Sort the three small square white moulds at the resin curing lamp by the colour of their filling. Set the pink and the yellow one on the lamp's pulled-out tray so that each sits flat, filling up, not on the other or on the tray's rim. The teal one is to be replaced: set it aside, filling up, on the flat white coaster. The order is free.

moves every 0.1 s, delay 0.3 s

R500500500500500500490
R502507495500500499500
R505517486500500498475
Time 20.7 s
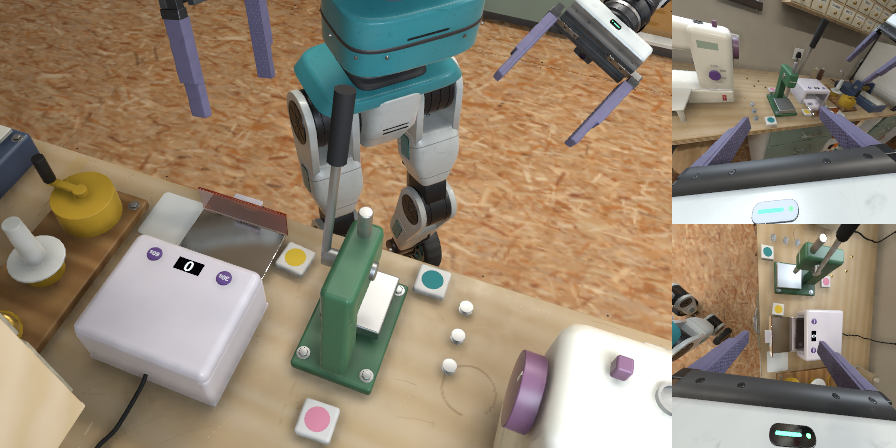C553 R467630398510594466450475417128e399594457 L569643405430534437428463559128e637668503

R510528479501500496500
R515538475501501493465
R518544477501501491500
R521546481502502490492
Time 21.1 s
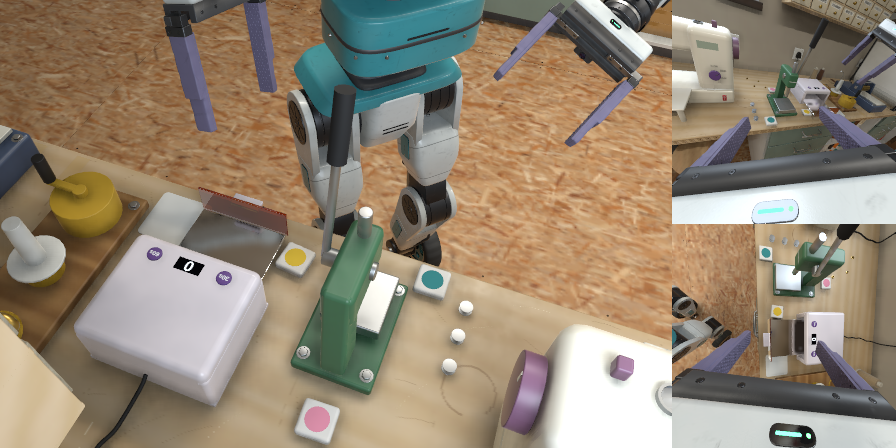C553 R468635394512593467450477417111e399594456 L569643405430534437428463559128e637668503

R523546484502502490500
R524547486502503490500
R521547488502503491500
R517548489502502492500
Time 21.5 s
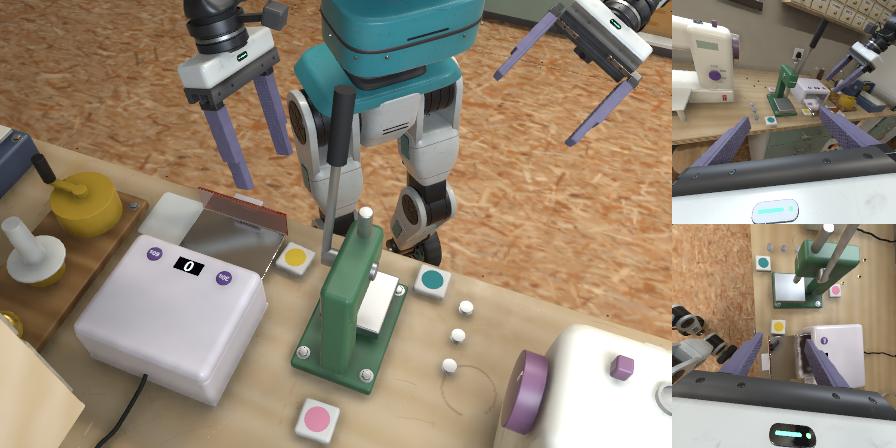C553 R475652385522592469446485417079e400595451 L569643405430534437428463559128e637668503

R510544490502501494500
R503536493501501496500
R500524496500500497500
R500510498
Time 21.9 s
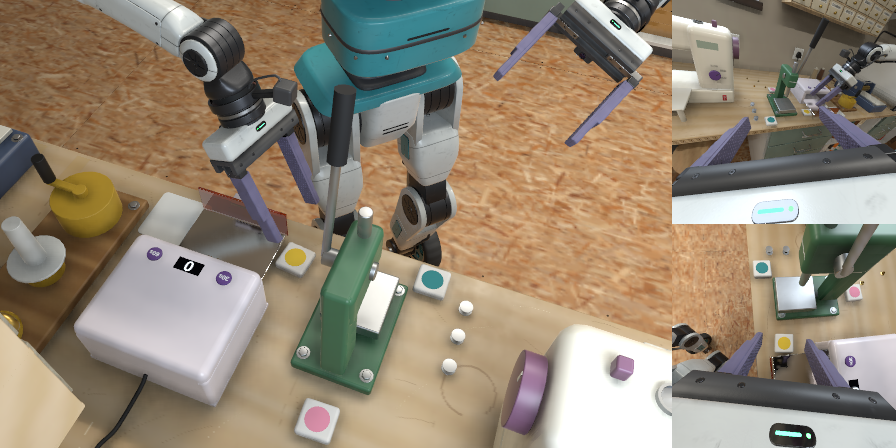C553 R484676379534590472442497419079e401598441 L569643405430534437428463559128e637668503

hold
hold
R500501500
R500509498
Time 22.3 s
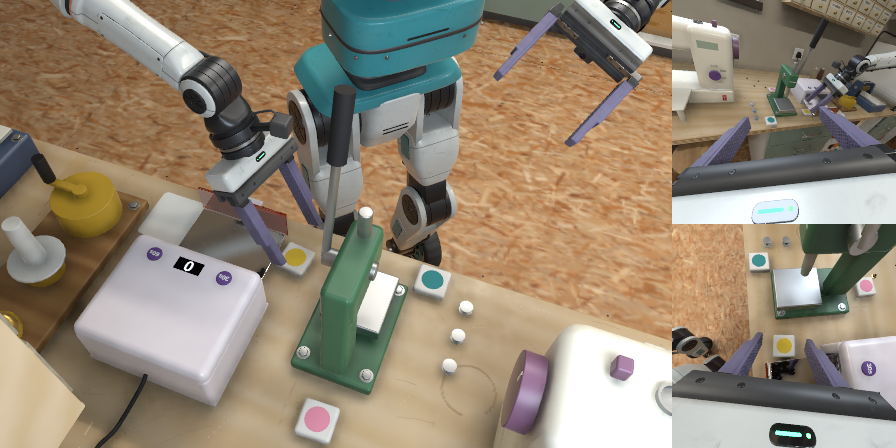C553 R485685377538589473442500419079e402600438 L569643405430534437428463559128e637668503

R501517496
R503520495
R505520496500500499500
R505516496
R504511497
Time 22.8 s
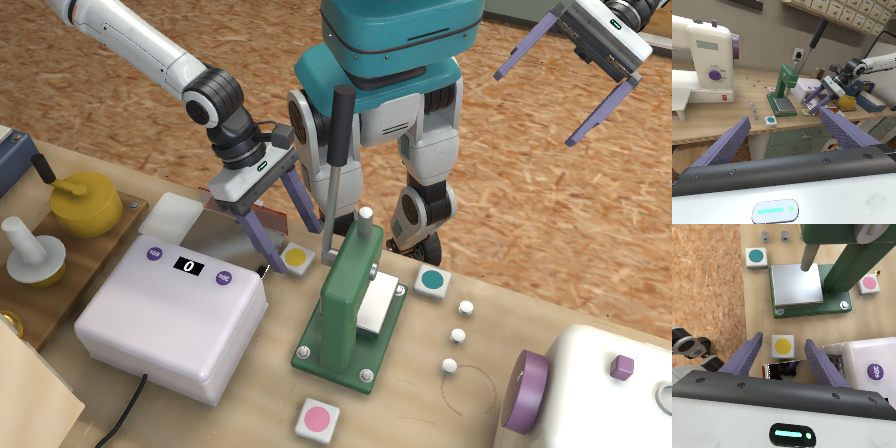C553 R485690376538589473442500419079e402602436 L569643405430534437428463559128e637668503

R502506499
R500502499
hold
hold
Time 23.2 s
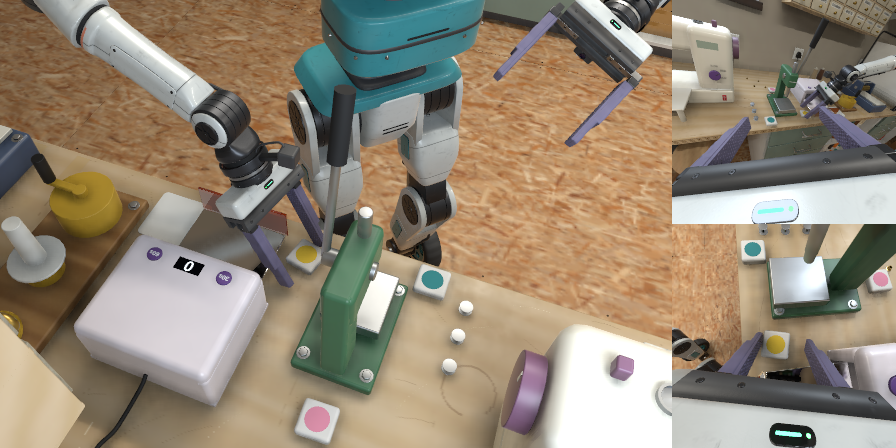C553 R487696375538588473442500419079e404606431 L569643405430534437428463559128e637668503

hold
R504500505
R507500509500500500460
R505500507500500500460
R501500502500500500460
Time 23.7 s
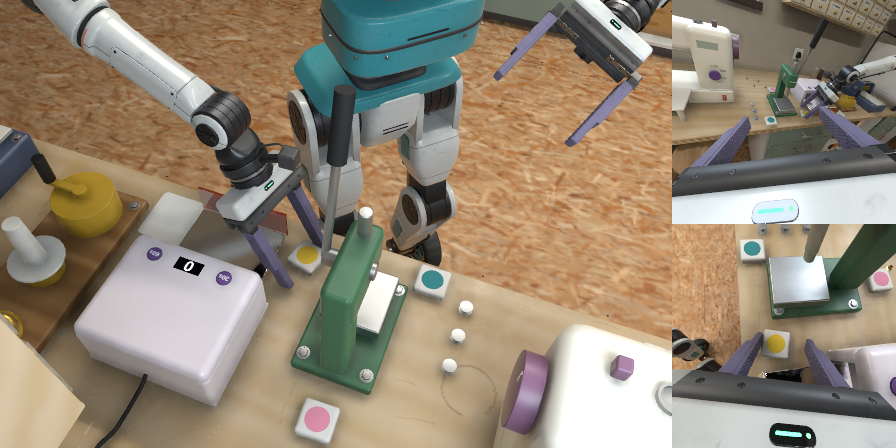C553 R487696374538588472442500419079e404606431 L569643405430534437428463559128e637668503

R500500501
R500500500500500500463
hold
hold
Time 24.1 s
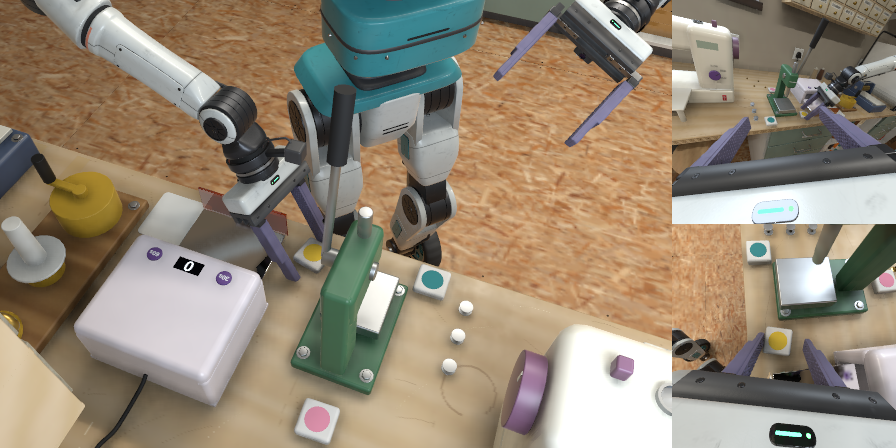C553 R489696377538588472442500419062e404607431 L569643405430534437428463559128e637668503

hold
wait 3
R499488500
R497476499
R492471496500499500500
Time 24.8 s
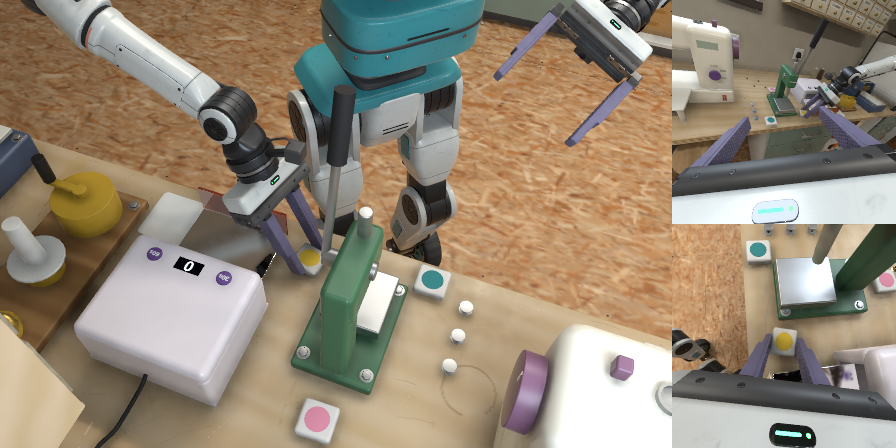C553 R489696377538588472442500419045e404607431 L569643405430534437428463559128e637668503

R487470492500498500500
R479474492500497500500e494488521
R473481495500497500500
R472489501500497500500
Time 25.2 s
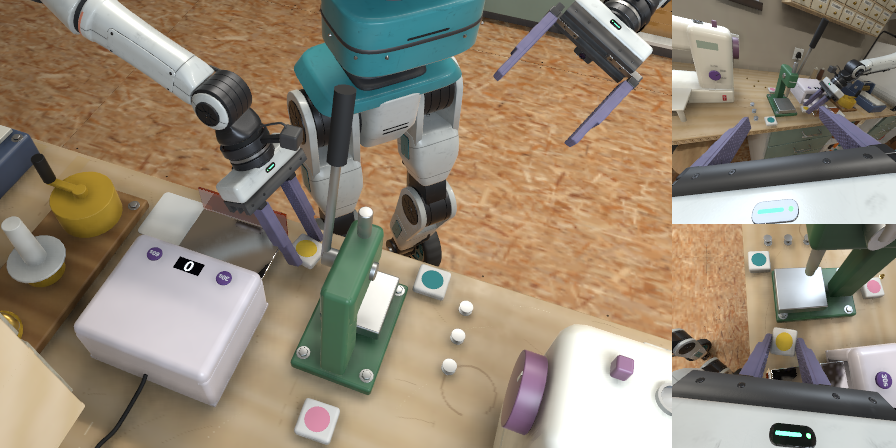C553 R487688376538588472442500418045e403603434 L569643405430534437428463559128e637668503

R473497505500497500500
R474506505500497500500
R475513503500497500500
R480518502501497501500
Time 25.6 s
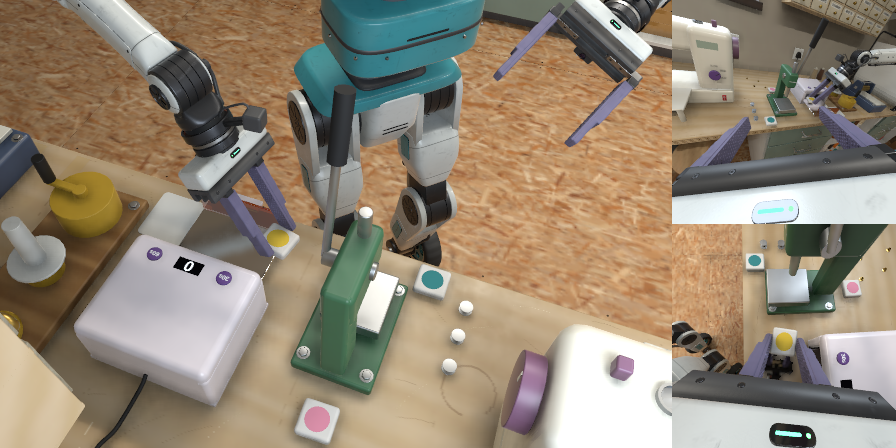C553 R476679375540588474446500416045e401597444 L569643405430534437428463559128e637668502

R487519500
R494512500
hold
hold
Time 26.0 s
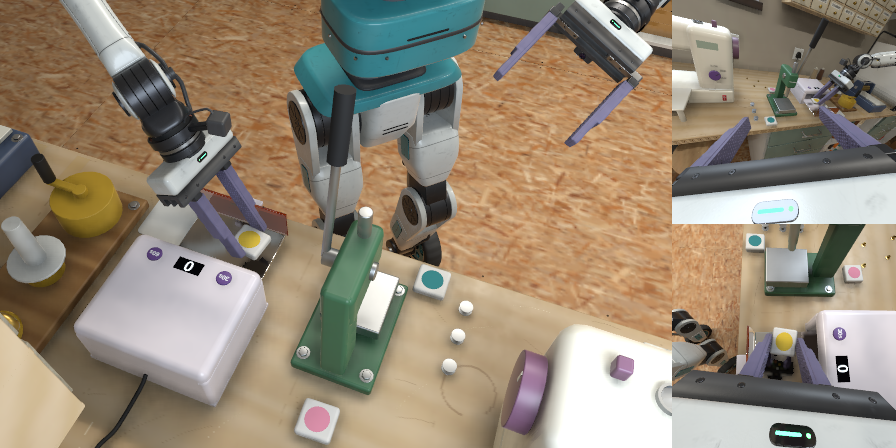C553 R466684376541588476450500413045e400594449 L569643405430534437428463559128e637668502

hold
R500508500
R499514500500499499500
R499514500
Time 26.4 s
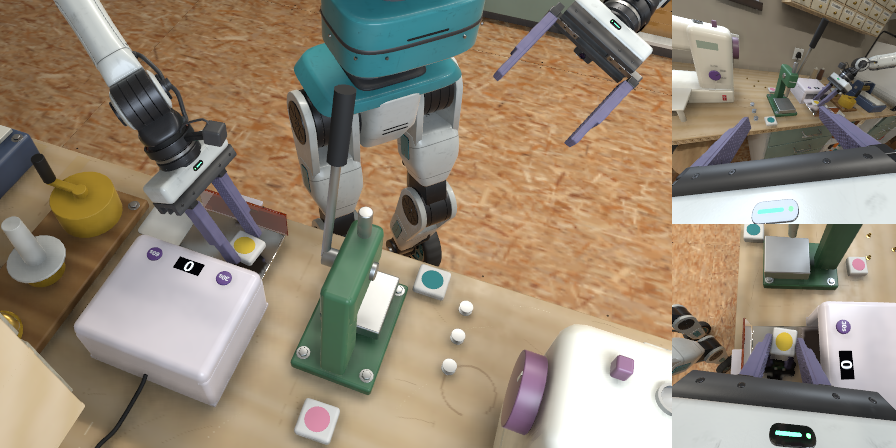C553 R464687376540589477450500413045e400594449 L569643405430534437428463559128e637668502

R499510500499500500523
R500505500
hold
hold
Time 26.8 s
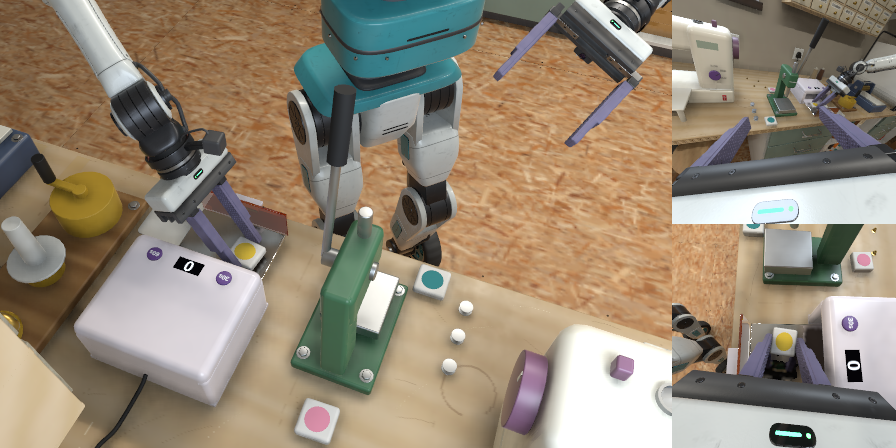C553 R464691376541588477451501413045e400595447 L569643405430534437428463559128e637668502

hold
hold
hold
hold
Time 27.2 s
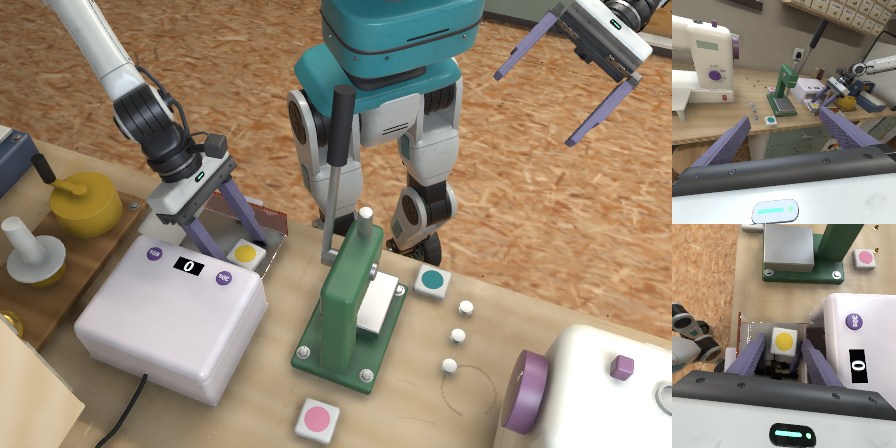C553 R464693376541588476451500413068e401595446 L569643405430534437428463559128e637668502

R499487501
R500473502500500499504
R504461503499500498500
R509456502499499496500e498496520
R514459496498498495500e498503511
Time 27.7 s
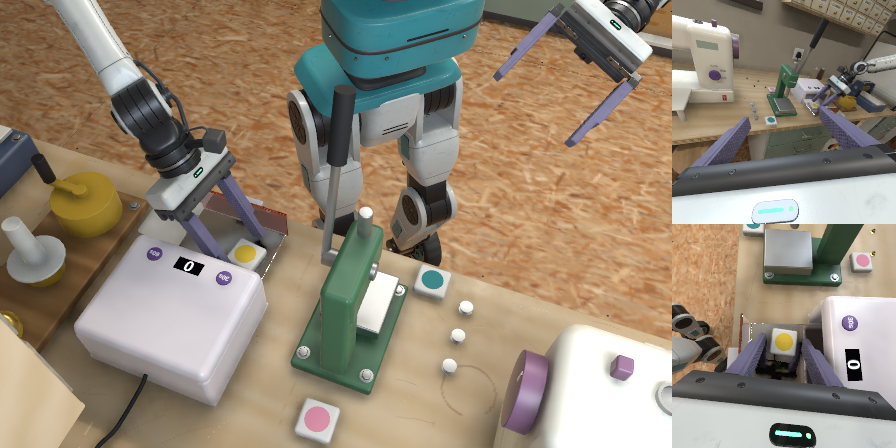C553 R464689377541588476451500413068e400594448 L569643405430534437428463559128e637668502

R517467488498498495500
R514476477498498495500
R510483465498497496500
R506491456499498497500
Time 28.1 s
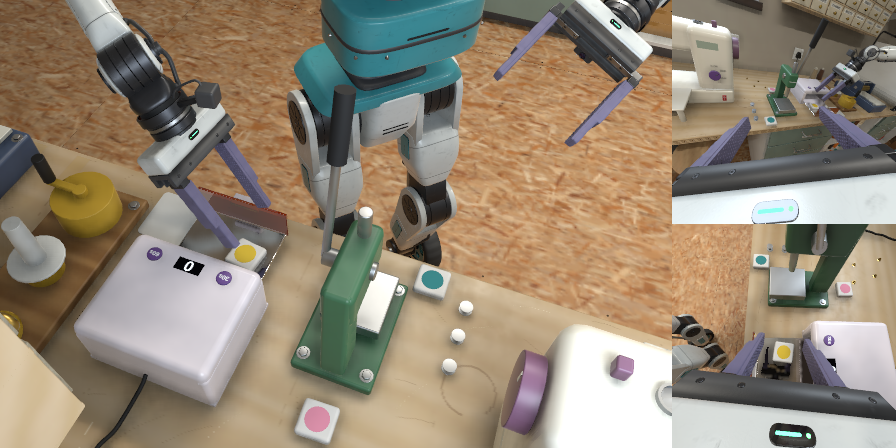C553 R469671376546585474452500412072e400592455 L569643406430534437428463559128e637668503

R504498451499499498500
R502504450499499498500
R502509450499499498500
R504513450498499498500
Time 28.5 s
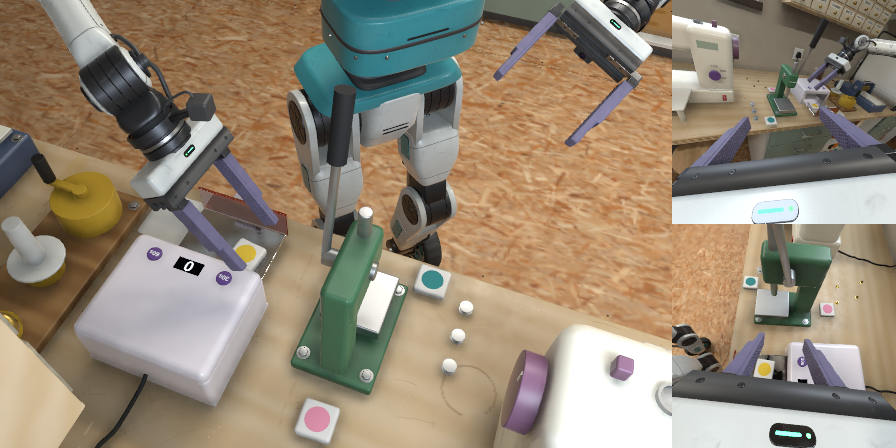C553 R472664359552582475455501411072e400599444 L569643405430534437428463559128e637668503

R506516452498499499500
R511518455498498499500
R517521457498497498500
R523525463498497498500
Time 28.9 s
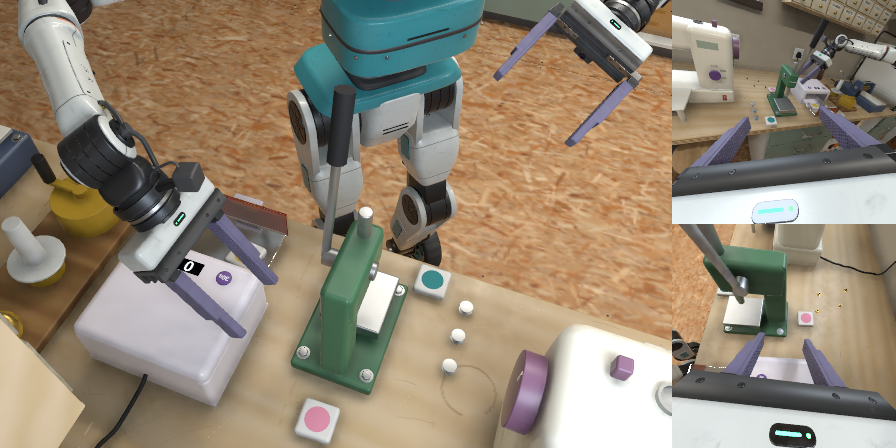C553 R473669337555580475457501410072e406609426 L569643405430534437428463559128e637668503

R528526470498496499500e532517470
R525523479498496500500
R520519486498497500500
R511512493
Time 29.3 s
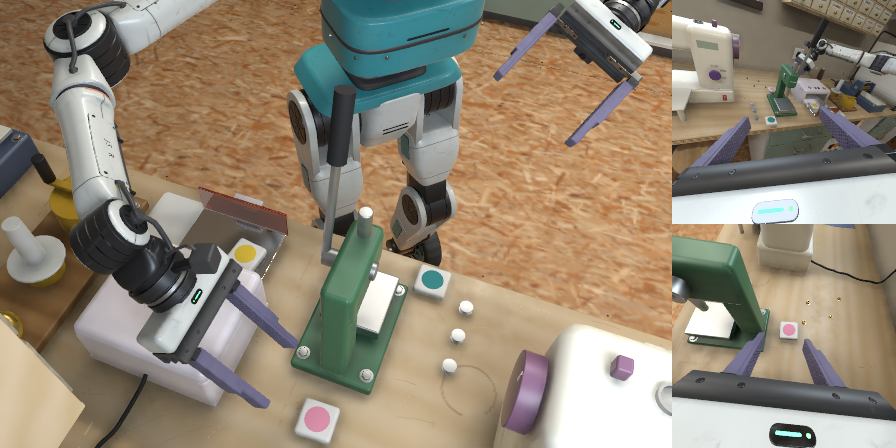C553 R482678320559577477462502407072e419621409 L569643405430534437428463559128e637668503

R503504497
hold
R500500500
hold
